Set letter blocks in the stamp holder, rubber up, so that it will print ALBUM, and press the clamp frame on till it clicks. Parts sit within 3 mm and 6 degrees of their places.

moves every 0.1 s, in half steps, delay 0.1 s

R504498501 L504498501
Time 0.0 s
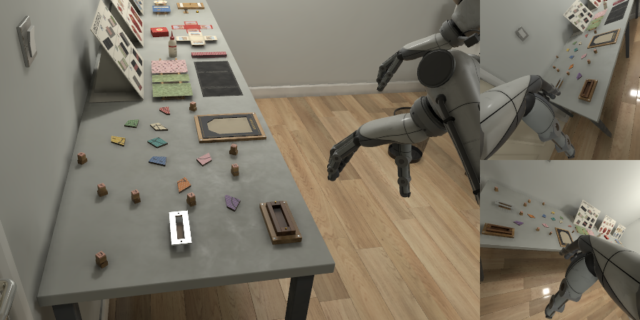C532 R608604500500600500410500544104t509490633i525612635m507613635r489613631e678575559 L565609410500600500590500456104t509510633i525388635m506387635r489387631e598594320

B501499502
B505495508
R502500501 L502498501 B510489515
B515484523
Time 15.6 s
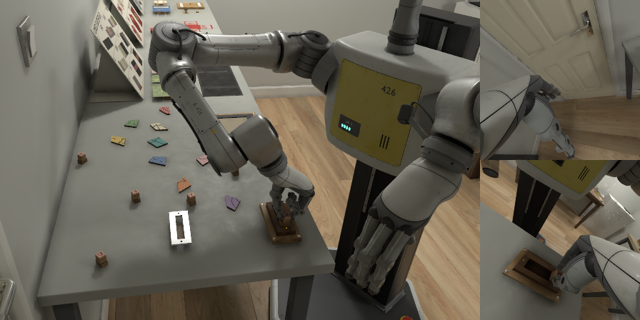C532 R535661446491600497598509515003t516538634i517565636m507549568r489547560e465586504 L558609363500600500574500567104t509510633i525388635m506387635r489387631e653594360

R490510498503500480500
R496510499502500490500
R501506496
hold
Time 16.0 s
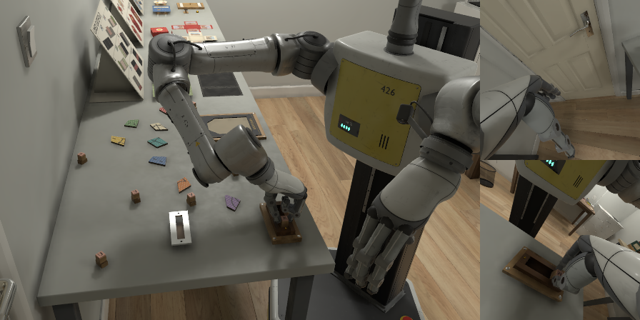C532 R534664446503600500599497515003t516538634i517565636m507549568r489547560e463594507 L558609363500600500574500567104t509510633i525388635m506387635r489387631e653594360

R500500500
R499500502
R499502504
hold
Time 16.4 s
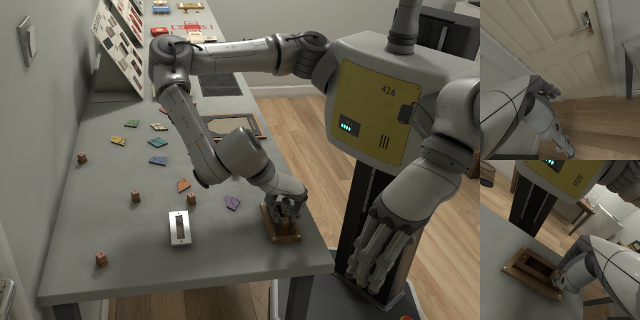C532 R534664445503600500599497515003t516538634i517565636m507549568r489547560e463594507 L558609363500600500574500567104t509510633i525388635m506387635r489387631e653594360

hold
R501498503
hold
hold
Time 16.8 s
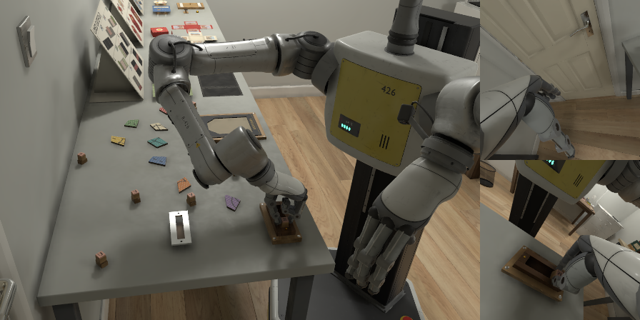C532 R534664445503600500599497514003t516538634i517565636m507549568r489547560e463594507 L558609363500600500574500567104t509510633i525388635m506387635r489387631e653594360

R499500504
hold
hold
R500500504
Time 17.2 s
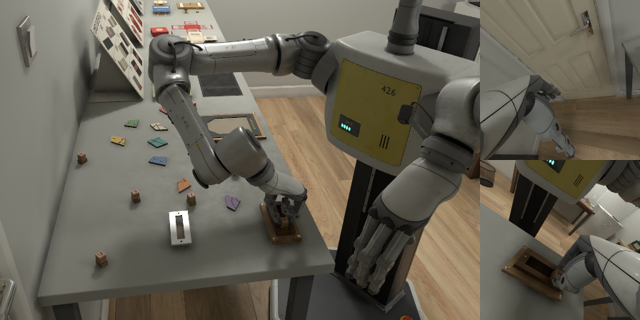C532 R534664445503600500599497514003t516538634i517565636m507549568r489547560e463594507 L558609363500600500574500567104t509510633i525388635m506387635r489387631e653594360

hold
hold
Rt501505499i500494498
Rt500501500i500499500
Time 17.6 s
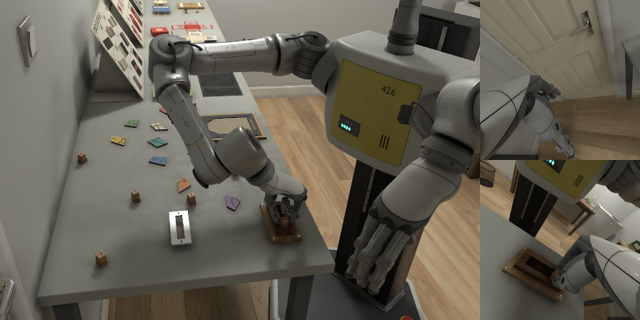C532 R534664446503600499599497514003t516538634i517565636m507549568r489547560e463594507 L558609363500600500574500567104t509510633i525388635m506387635r489387631e653594360

Rt500499500i500501500
hold
Rt500499500i500501500
Ri500501500
Rt499495500i500505500m500500501
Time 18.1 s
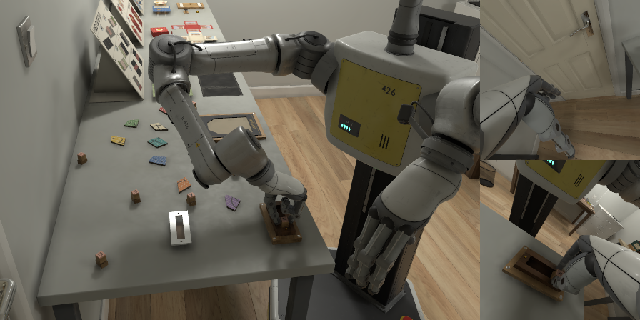C532 R534664446503600500599497514006t516536634i517567636m507549568r489547560e463594507 L558609363500600500574500567104t509510633i525388635m506387635r489387631e653594360

Rt499494500i499506500m500501504r500498505
Ri499504500m500500505r500499505
Rm500499508r500499506
Rr500499505
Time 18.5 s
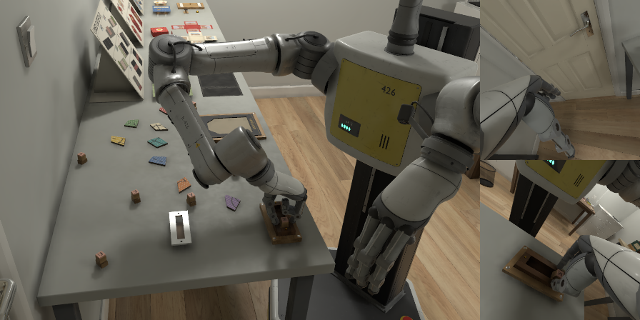C532 R534664446503600500599497514014t515530634i516572636m507549571r489545564e463594507 L558609363500600500574500567104t509510633i525388635m506387635r489387631e653594360

Rm500500504r500498505
R499486502m500500502
R499466502m500500502r500499502
R487448499500492500500
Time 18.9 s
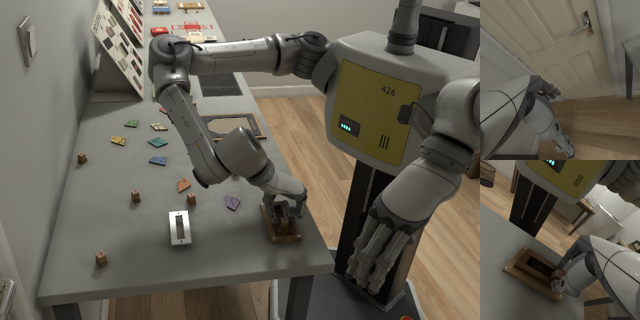C532 R534662445503600499599497514014t515530634i516572636m507548577r489544570e463593507 L558609363500600500574500567104t509510633i525388635m506387635r489387631e653594360

R466440493500476500500m499500502
R437452485500458500500
R413476475500442500500
R400494470501432503500m500500501
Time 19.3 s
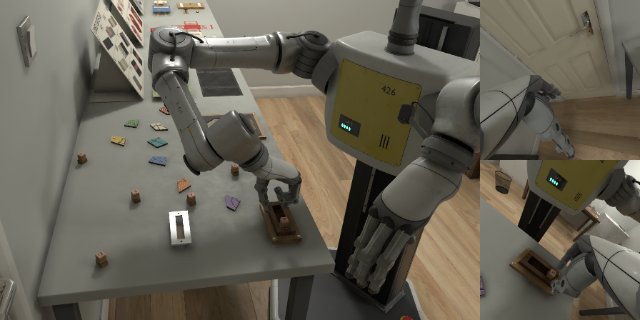C532 R524652443503600499593497536014t515530634i516572636m506547579r489543571e465589504 L558609363500600500574500567104t509510633i525388635m506387635r489387631e653594360

R396500471501428503500
R396500471500428504500
R395500472500428504500e536484439
R395500472500428504500e542462441
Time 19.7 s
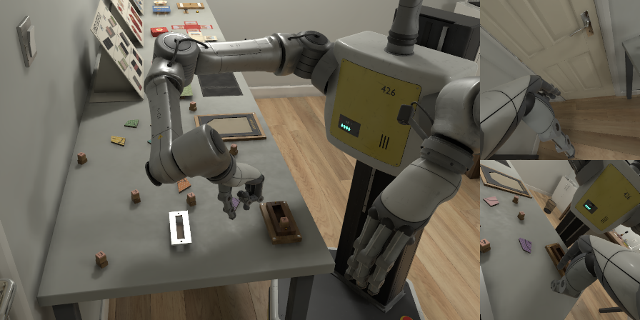C532 R505652437504600500568497573014t515530634i516572636m507547580r489543571e469589496 L558609363500600500574500567104t509510633i525388635m506387635r489387631e653594360

R396500471499428504500e548450437
R396500471498428506500e552442443
R395500472498428506500e550452448
R393498472498426506500e540474457
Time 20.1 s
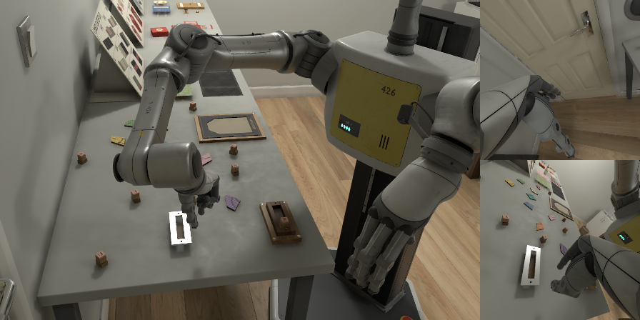C532 R483653431503600501523498597014t515530634i516572636m507547580r489543571e477580484 L558609363500600500574500567104t509510633i525388635m506387635r489387631e653594360

R393498472498426506500e527490474
R392500474498428506500e517498483
R393498472497428503500
R400498475497432503500
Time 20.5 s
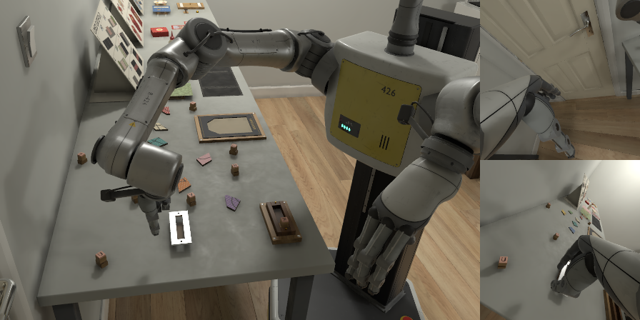C532 R457653424502600501464499593014t515530634i516572636m507547580r489543571e483576479 L558609363500600500574500567104t509510633i525388635m506387635r489387631e653594360

R418498479496444505500
R437498486498456506500
R454498491499470504500
R474500496499482502500
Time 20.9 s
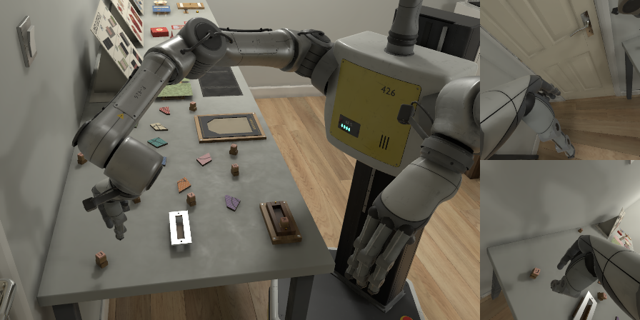C532 R442653419501600501434500575014t515530634i516572636m507547580r489543571e482576479 L558609363500600500574500567104t509510633i525388635m506387635r489387631e653594360

R487500499497490501500
hold
R499498502
R501498503499500502500
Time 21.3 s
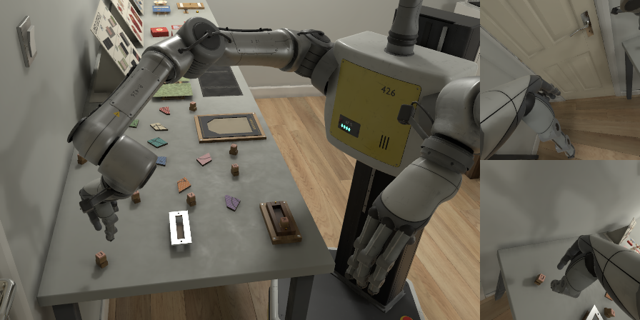C532 R438653418501600500428500569014t515530634i516572636m507547580r489543571e482576480 L558609363500600500574500567104t509510633i525388635m506387635r489387631e653594360

hold
hold
R496510499
R491522495
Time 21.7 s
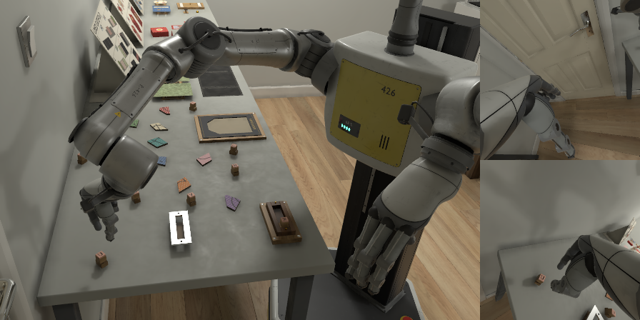C532 R438653418500600500428500569014t515530634i516572636m507547580r489543571e482576480 L558609363500600500574500567104t509510633i525388635m506387635r489387631e653594360

R489536489
R487544489
R492546493
R497540501
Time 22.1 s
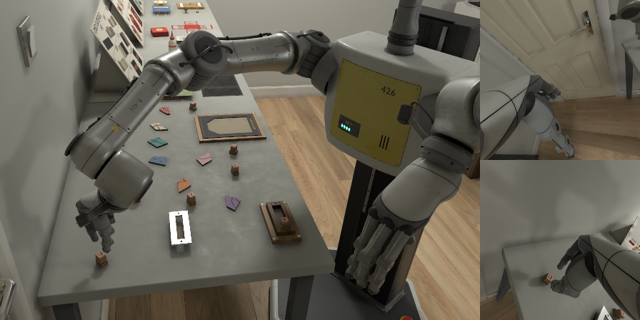C532 R436660416500600500428500569014t515530634i516572636m507547580r489543571e483583476 L558609363500600500574500567104t509510633i525388635m506387635r489387631e653594360

R500528504
R500518504
R501508503
R501504503
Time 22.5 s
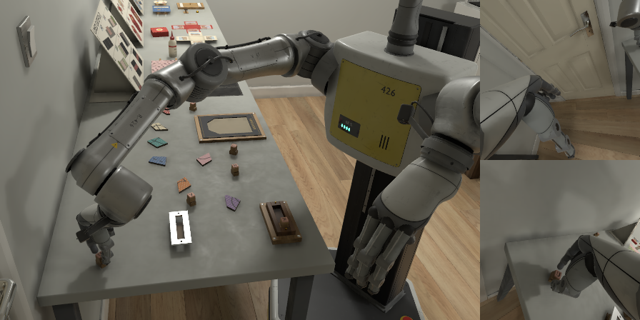C532 R436667415500600500428500569014t515530634i516572636m507547580r489543571e483588475 L558609363500600500574500567104t509510633i525388635m506387635r489387631e653594360

hold
hold
hold
Rt500504500i500495500
Rt501505500i501494500
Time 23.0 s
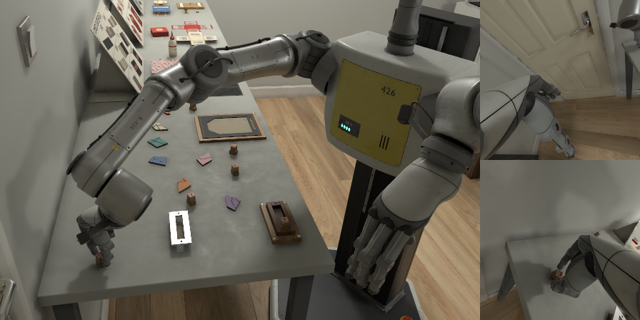C532 R436668415500600500428500569014t515530634i516572636m507547580r489543571e483589475 L558609363500600500574500567104t509510633i525388635m506387635r489387631e653594360

Rt501505500i501493500
Rt501504500i501493500
Rt500504500i500494500
Rt500500499i500498499
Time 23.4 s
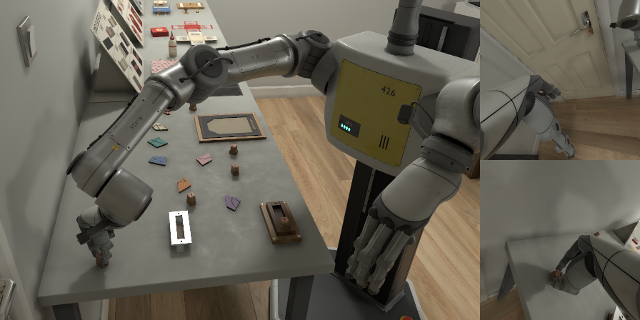C532 R436668415500600500428500569005t516535635i517564636m507547580r489543571e483589475 L558609363500600500574500567104t509510633i525388635m506387635r489387631e653594360

Rt500504499i500494498m500500499
Rt501509497i502491496m500500497r500501497
Rt501513496i502489496r500500497
Rt501512496m500500497r500500497
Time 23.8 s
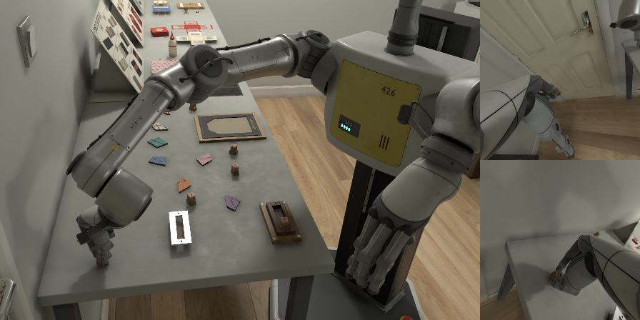C532 R436668415500600500428500569004t516535634i517563635m507548578r489544569e483589475 L558609363500600500574500567104t509510633i525388635m506387635r489387631e653594360

R500488504t501512497m500500497r500500497
R500470504t501511497m500500497r500500497
R501446503t501511497m500500497r500501497
R501424503t501511497m500500497r500501497
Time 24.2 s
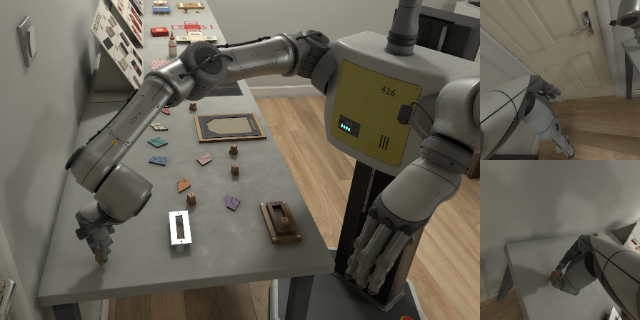C532 R436664415500600500428500569004t516536634i518563635m507548575r489544566e483587475 L558609363500600500574500567104t509510633i525388635m506387635r489387631e653594360

R500416504t501511497m500500497r500501497
R500422504t501511497m500500497r500501497
R500440504t501511497m500500497
R501462503t501511497m500500497r500501498
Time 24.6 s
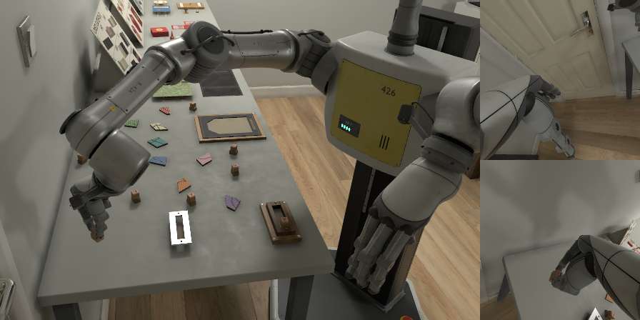C532 R436647415500600500428500569004t516536634i518563635m507548571r489545562e484578477 L558609363500600500574500567104t509510633i525388635m506387635r489387631e653594360

R501480503t501511497m500500497r500501499
R500492504t501511497m500501498
Rt501511497
Rt501511497
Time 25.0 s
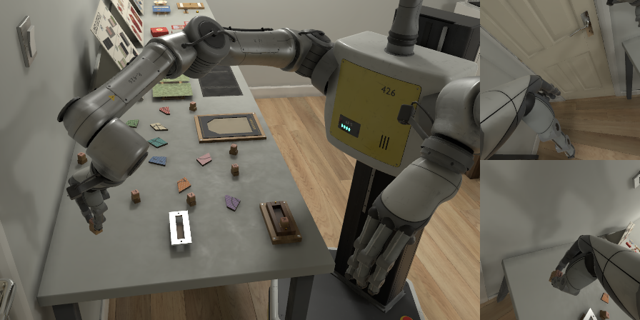C532 R436644415500600500428500569004t516536634i518563635m507549568r489546560e484575478 L558609363500600500574500567104t509510633i525388635m506387635r489387631e653594360

Rt501511497
Rt501511497 B499502496
Rt501511497 B497508483
Rt501511497 B494516465
Rt501511497 B491523450
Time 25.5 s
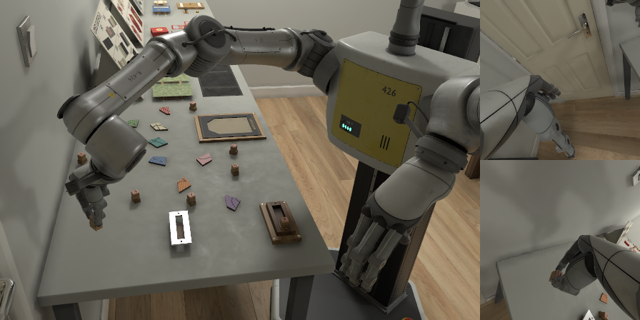C532 R434644420500600500430500572004t516536634i518563635m507549568r489546560e485575480 L555609364500600500577500564104t509510633i525388635m506387635r489387631e651594359

Rt501511497 B489527441
Rt501512497 B489528438
Rt501512497 B490527441
Rt501511497 B492522451
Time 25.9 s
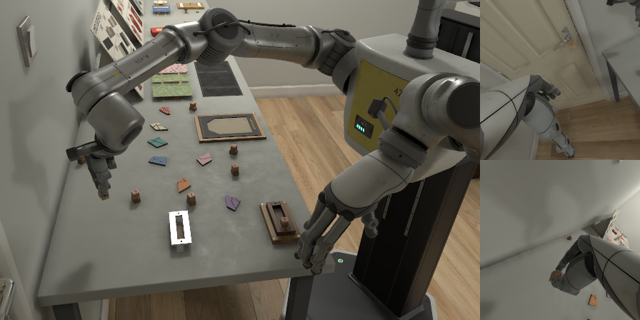C532 R432643446500600500444500583004t516536634i518563635m507549568r489546560e491575495 L541609370500600500587500550104t509510633i525388635m506387635r489387631e636594348

B494515467
B497507485
hold
Rt501511497
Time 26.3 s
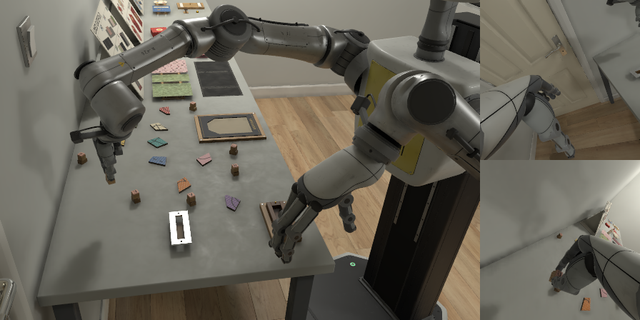C532 R432644458500600500451500587004t516536634i518563635m507549568r489546560e496575504 L535609373500600500590500543104t509510633i525388635m506387635r489387631e625594343

hold
hold
Rt501511497
Rt501511497
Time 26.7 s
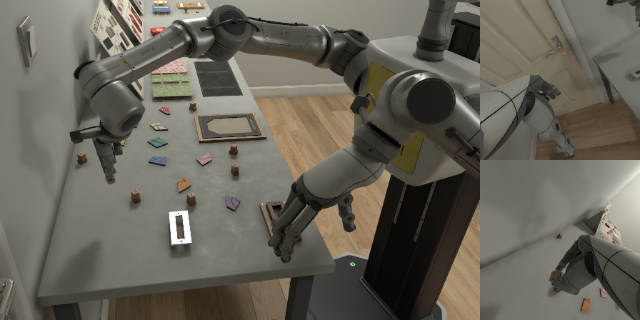C532 R432644458500600500451500587004t516536634i518563635m507549568r489546560e496575504 L534609373500600500590500543104t509510633i525388635m506387635r489387631e625594343

Rt501511497
Rt501511497
Rt501511497
Rt501511497
R514500503500496500500t501511497
R534502500498490499500t501511497
R558502499498480499500t501511497
R582504499497472497500t501511497
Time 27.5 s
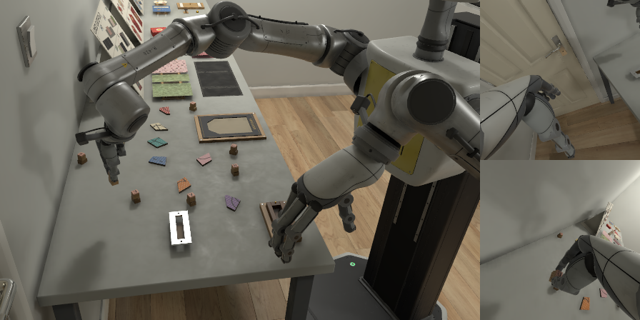C532 R435644457500600500448500585004t516536634i518563635m507549568r489546560e496572506 L534609373500600500590500543104t509510633i525388635m506387635r489387631e625594343

R598506497497468497500t501511496
R608508497497464497500t501511496
R614508494498462495500t501511497
R614508494497462492500t501511497
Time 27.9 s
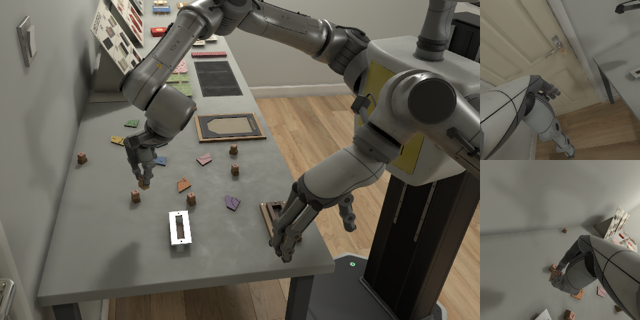C532 R455646456501600498429502570004t516536634i518563635m507549568r489546560e496561516 L535609373500600500590500543104t509510633i525388635m506387635r489387631e625594343

R616510493497460492500
R615510495498460493500
R616510493500462494500e513478494
R614510493500462494500e514480486
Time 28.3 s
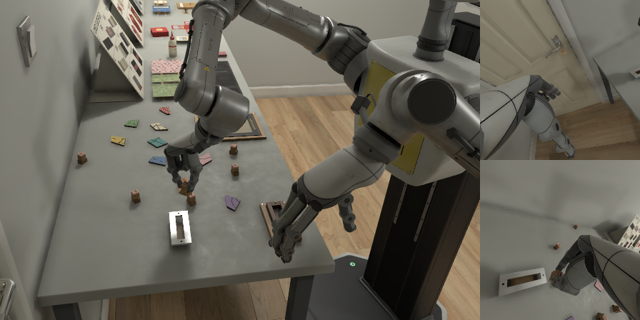C532 R479649454505600497412506547004t516536634i518563635m507549568r489546560e498555519 L535609373500600500590500543104t509510633i525388635m506387635r489387631e625595343

R616512493498460493500e513486483
R614512493498460493500
R614512493500460494500
R614510493500462494500
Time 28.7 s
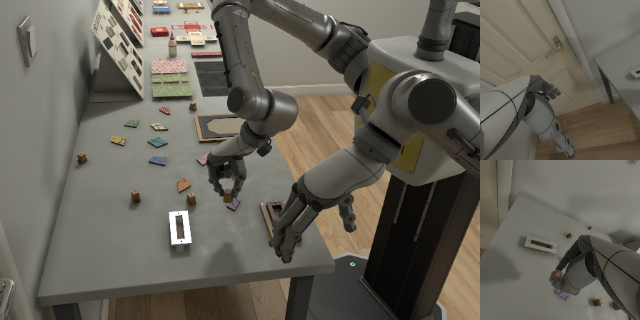C532 R504651452509600498402509520004t516536634i518563635m507549568r489546560e501551516 L535609373500600500590500543104t509510633i525388635m506387635r489387631e625595343

R607510494500464494500
R589508496500470496500
R568506496500476496500
R546504498501484496500
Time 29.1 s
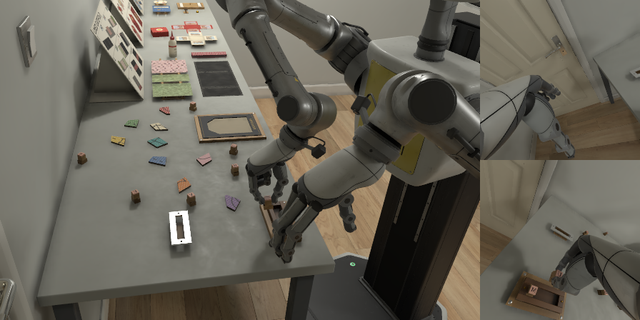C532 R526654450512599501401512494004t516536634i518563635m507549568r489546560e505550508 L535609373500600500590500543104t509510633i525388635m506387635r489387631e625594343

R526502499501492498500
R514500503499496497500
R506500502e502498501
Rt501512497i501490497e503498499
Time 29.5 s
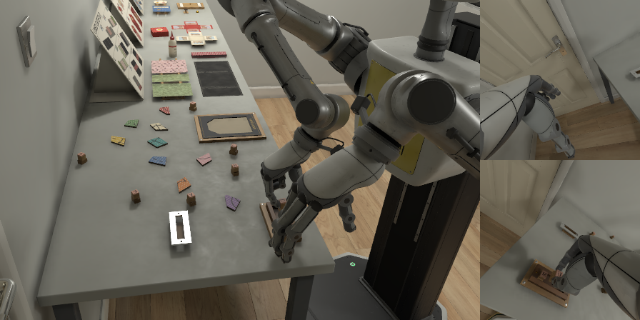C532 R533654450513599503402514486004t516536634i518563635m507549568r489546560e507550505 L535609373500600500590500543104t509510633i525388635m506387635r489387631e625595343

hold
R501496503500500500500
Rt501511497
hold
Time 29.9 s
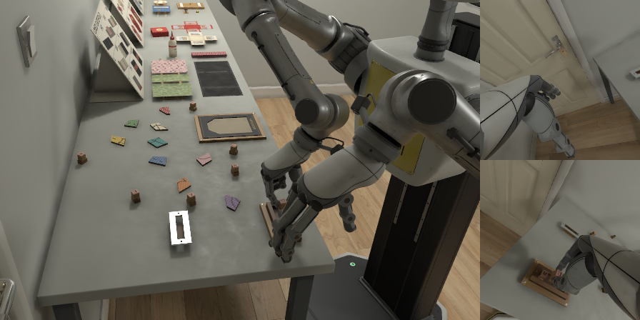C532 R533655450514599503402514486004t516537634i517564636m507549568r489546560e507549505 L535609373500600500590500543104t509510633i525388635m506387635r489387631e625595343

Rt501510496i502488496
Rt501510496
Rt501510497
Rt501511497
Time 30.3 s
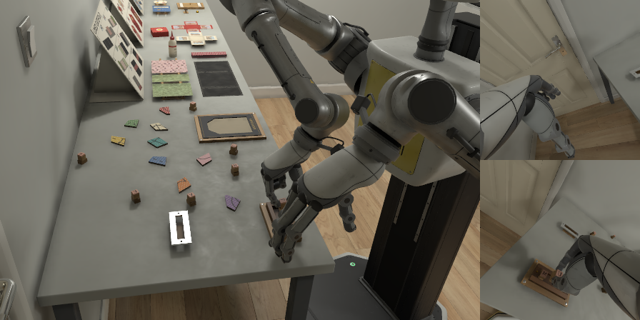C532 R533654450514599503402514485004t516536633i517564635m507549568r489546560e507549505 L535609373500600500590500543104t509510633i525388635m506387635r489387631e625595343

R500500500t501511497
R501502498t501511497i502489497
R501506498502498501500t501511497
R500508500t501511497
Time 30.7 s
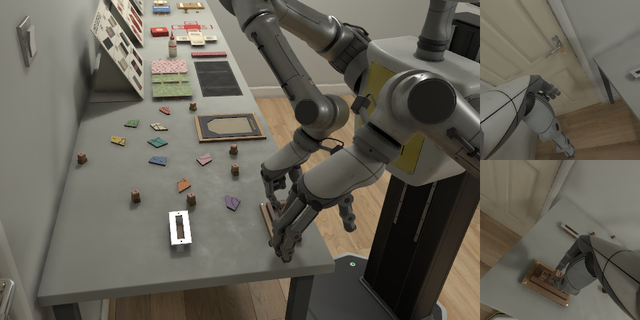C532 R533655449514599503402514485004t516536634i517564636m507549568r489546560e507549504 L535609373500600500590500543104t509510633i525388635m506387635r489387631e625595343

R502512501t500511497
R501516503t500511497
R501516503t500511497
R501516503t500511497
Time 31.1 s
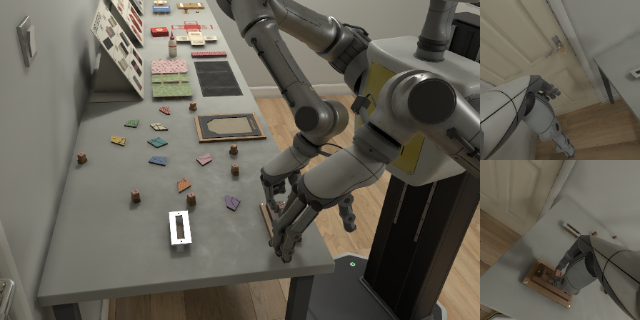C532 R533658449514599504402514485004t516537634i518564636m507549568r489546560e507551503 L535609373500600500590500543104t509510633i525388635m506387635r489387631e625595343

R501512503t500510497
R501510503t500510497i501488496
R499508502t500510497
Rt500511497
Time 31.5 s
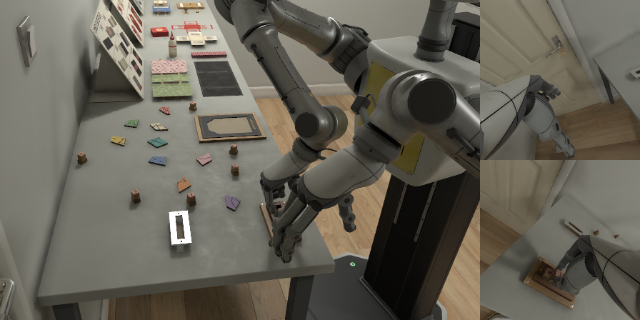C532 R533661449514599504402514485004t516536634i517564636m507549568r489546560e507553501 L535609373500600500590500543104t509510633i525388635m506387635r489387631e625595343

R497502503t500511497
R499502504t500511497
R503504503497500507500t500511497
R509506504495500519500t500511497
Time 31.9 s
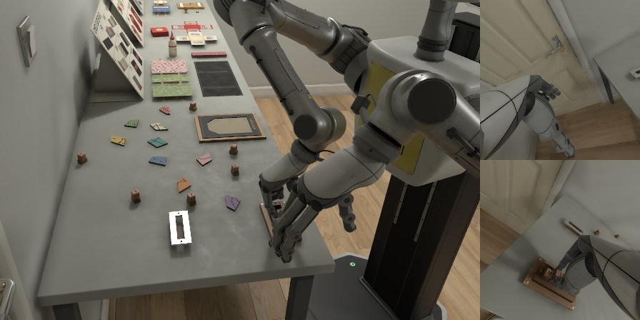C532 R532662449513599503402514485004t516536634i517564636m507549568r489546560e506554501 L535609373500600500590500543104t509510633i525388635m506387635r489387631e625595343

R514506503495500524500t500511496
R511506500498500516500t500511496
R504508500499500508500t500511496
R501506498t500511497
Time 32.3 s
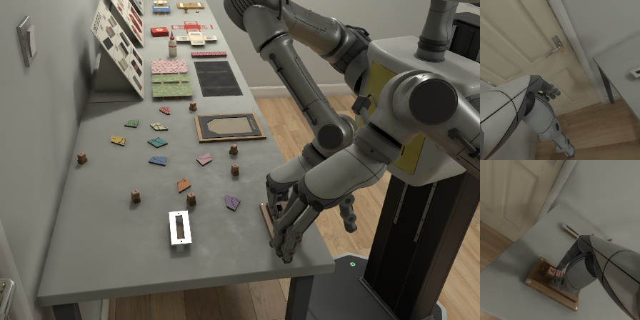C532 R534663448500600501401500484004t516536634i517563636m507549568r489546560e512554493 L535609373500600500590500543104t509510633i525388635m506387635r489387631e625595343

Rt500511497
R502500501t500511497
R501502503t500511497i502489496
Rt500511497
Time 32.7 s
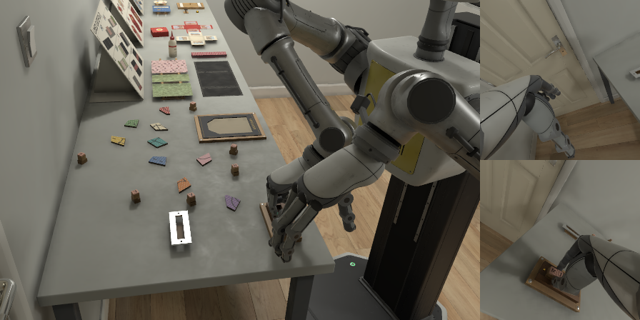C532 R534664448500600501401500485004t516536634i517563636m507549568r489546560e513554491 L535609373500600500590500543104t509510633i525388635m506387635r489387631e625595343

Rt500511497
Rt500511497
Rt500511497
Rt500506498i501494498
Rt500501500i500499500
